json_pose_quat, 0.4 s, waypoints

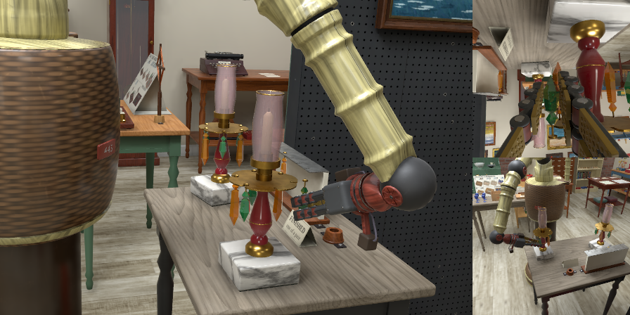R 563 135 160, -61 65 -46, -72 -69 0, 19. Base. Camera 683 -864 524, -25 93 -26, 96 27 6
{"arm": {"position": [0.563, 0.135, 0.160], "rotation": [0.207, -0.785, 0.335, 0.479], "gripper": 0.019}, "base": [0.000, 0.000, 0.000]}

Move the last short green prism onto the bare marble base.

{"arm": {"position": [0.551, 0.133, 0.158], "gripper": 0.015}}
